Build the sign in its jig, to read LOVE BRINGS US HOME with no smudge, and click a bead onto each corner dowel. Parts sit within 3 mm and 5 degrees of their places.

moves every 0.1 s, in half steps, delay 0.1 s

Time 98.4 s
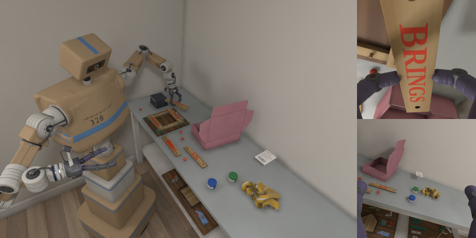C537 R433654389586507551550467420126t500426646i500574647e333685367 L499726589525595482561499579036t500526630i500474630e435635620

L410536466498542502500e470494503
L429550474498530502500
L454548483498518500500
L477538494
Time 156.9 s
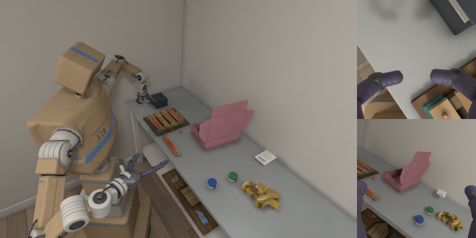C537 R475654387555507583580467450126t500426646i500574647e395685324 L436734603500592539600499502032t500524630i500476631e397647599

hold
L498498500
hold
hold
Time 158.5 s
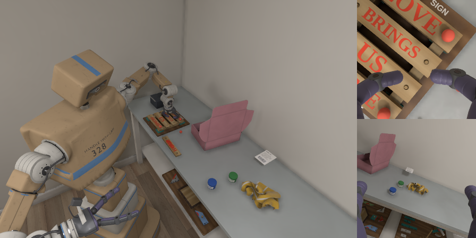C537 R457654340581507559558467425126t500426646i500574647e363685309 L494735557512592538595500470032t500524630i500476631e454647569

B512486461
B507492477
hold
hold
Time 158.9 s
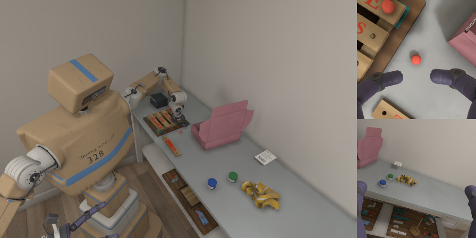C537 R449654327586507550550467420126t500426646i500574647e350685307 L508735540516591537592500460032t500524630i500476631e473647554

hold
hold
hold
hold
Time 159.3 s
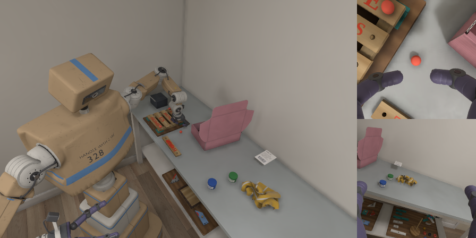C537 R450654328586507550550467420126t500426646i500574647e350685307 L508735541516592537592500460032t500524630i500476631e473647554

hold
hold
L498510504
L499526506
L501548510
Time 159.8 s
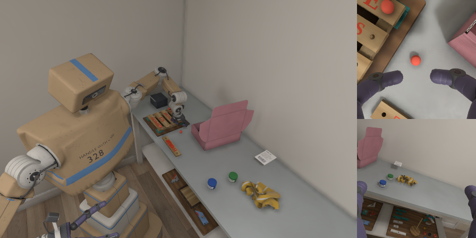C537 R449654328586507551550467420126t500426646i500574647e350685307 L508736541516592537592500461032t500524630i500476631e473647554

L502562514
L502560514
L501552512
L501540510
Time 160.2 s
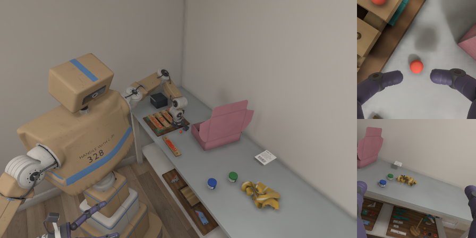C537 R450654328586507551550467420126t500426646i500574647e350685307 L509749544516591537592500461032t500524630i500476631e476650552

L501530508
L498520504
L500512502
hold
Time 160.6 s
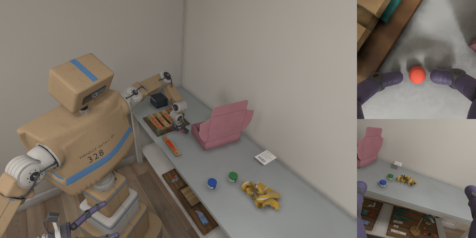C537 R450654328586507551550467420126t500426646i500574647e350685307 L509756545516591537592500461032t500524630i500476631e478652551

hold
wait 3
L498498498
hold
hold
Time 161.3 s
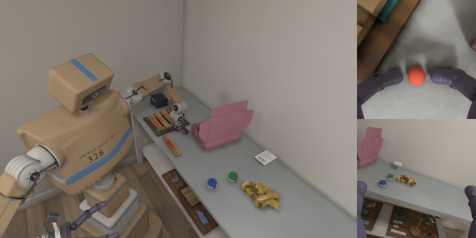C537 R450654328586507551550467420126t500426646i500574647e350685307 L509757545516592537592500461032t500524630i500476631e478652551

L498496500
hold
Lt500495500i500505500
hold
Li500505500
Lt500497500i500505500
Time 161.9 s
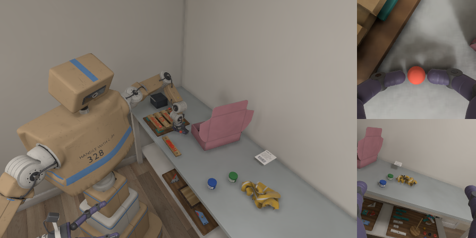C537 R450654328586507551550467420126t500426646i500574647e350685307 L509757545516592537592500460024t500520630i500480631e478652551

Li500505500
Lt500498500i500505500
Lt500502500i500501500
Lt500500499i500503498
Lt500499498i500504497
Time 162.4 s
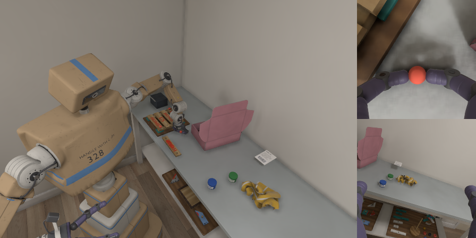C537 R450654328586507551550467420126t500426646i500574647e350685307 L509757545516592537592500460019t500519630i500484631e478652551

Lt500496499i500505498
hold
hold
L498482500t500497499
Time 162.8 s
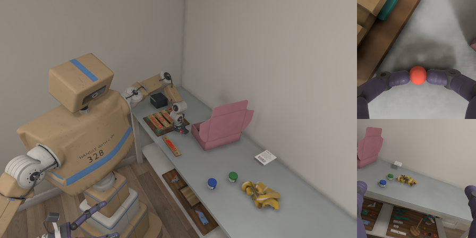C537 R450654328586507551550467420126t500426646i500574647e350685307 L509757545516592537592500460017t500519630i500485630e478652551

L496460502
L495430507502496500500
L490406515502492500500
L481396532500482500500
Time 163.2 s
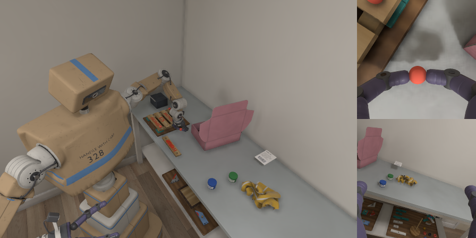C537 R450654328586507551550467420126t500426646i500574647e350685307 L509749546516591537592500461017t500518630i500485631e475649553

L471404547500472502500e450450520
L461422569500464502500e453436511
L453444584500460502500e452428505
L443464587500460500500e457430497
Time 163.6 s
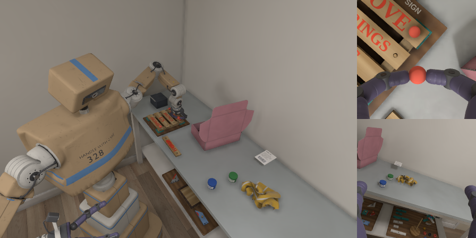C537 R450654328586507551550467420126t500426646i500574647e350685307 L503729556509592539598500479017t500518630i500485631e464637557

L433476586502456500500
L420484573502456500500
L410488556500456500500
L397492537500456500500
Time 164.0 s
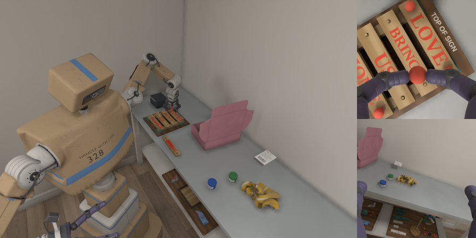C537 R450654328586507551550467420126t500426646i500574647e350685307 L489724574496591541599500511017t500518630i500485631e454625556

L392496520500458500500
L388504508500462500500e441486498
L390516502500466500500e444496500
L409536500500476500500e464510504
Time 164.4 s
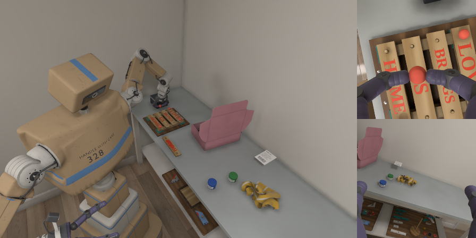C537 R450654328586507551550467420126t500426646i500574647e350685307 L466724579484591537591499541017t500518630i500485631e442620556

L434552501500482502500e487522509
L466546500e501528512
L488532499
L498514500
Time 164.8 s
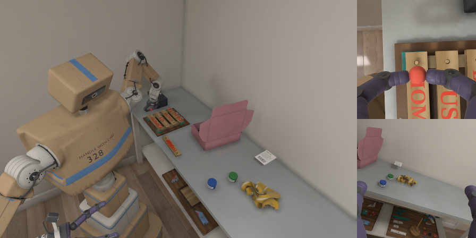C537 R449654328586507551550467420126t500426646i500574647e350685307 L451733579478591535584500554017t500518630i500485631e437624558

hold
hold
L498498500
hold
L493506507
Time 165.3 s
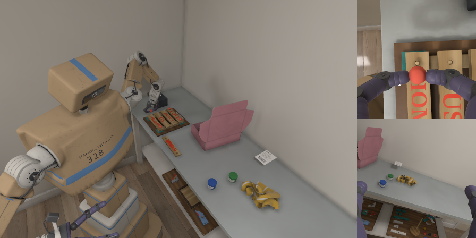C537 R449654328586507551550467420126t500426646i500574647e350685307 L451735579478591535585500553017t500518630i500485631e438625558

L490514515
L490528515
L493538509500500498500
L496530504
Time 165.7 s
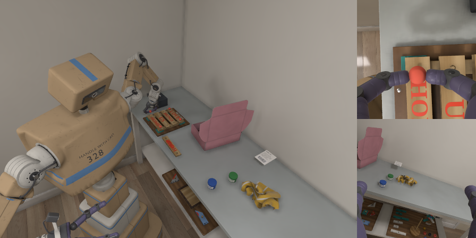C537 R449654328586507551550467420126t500426646i500574647e350685307 L449739582478591535585500553017t500518630i500485631e438628559

L500520500
L500512498
L500510500
L498510500
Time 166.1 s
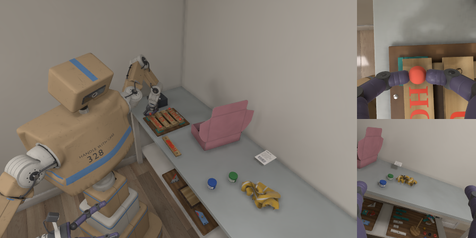C537 R449654328586507551550467420126t500426646i500574647e350685307 L449745582479591535585499553017t500518630i500485631e441631560

L498508500
hold
hold
L498498498
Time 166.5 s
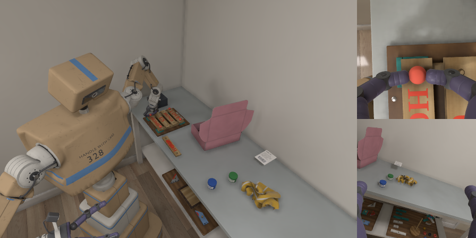C537 R449654328586507551550467420126t500426646i500574647e350685307 L449747582479591535585499553017t500518630i500485631e441633560

hold
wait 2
L498496500t500499499i500502499
Lt500500499i500501500
L498494500t500502500i500498500
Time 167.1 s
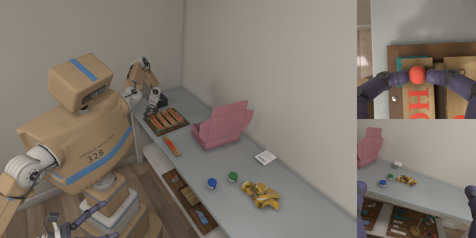C537 R449654328586507550550467420126t500426646i500574647e350685307 L449747582479591535585499553017t500518630i500485631e441633560

L500490500t500504500i500496500
L502480502t500507501i500491500
L504472504t500506500
L513474513t500502500i500495500
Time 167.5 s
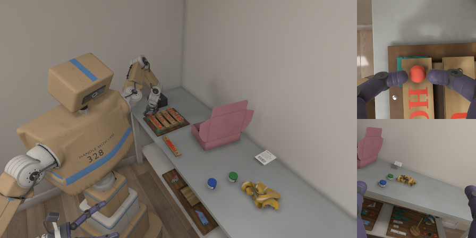C537 R449654328586507550550467420126t500426646i500574647e350685307 L449745582479591535585499553025t500522630i500481631e441631560

L522482518e504500500
L522494516
L515504512
L507514507
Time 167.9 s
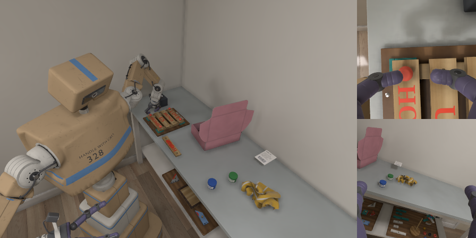C537 R449654328586507550550467420126t500426646i500574647e350685307 L453741585479591535584499554032t500525630i500476631e441630560

L500520502
L498520500
L500520500
L504522500
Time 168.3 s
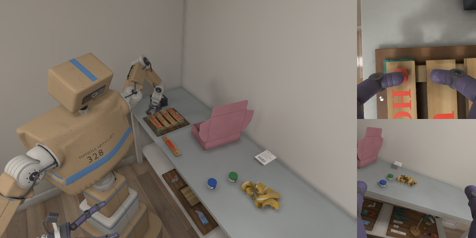C537 R449654328586507551550467420126t500426646i500574647e350685307 L454744586478591535584500554030t500524630i500478628e443632560

L504522502500500498500i500496506
hold
L508518501i500494509
L508506501i500493510
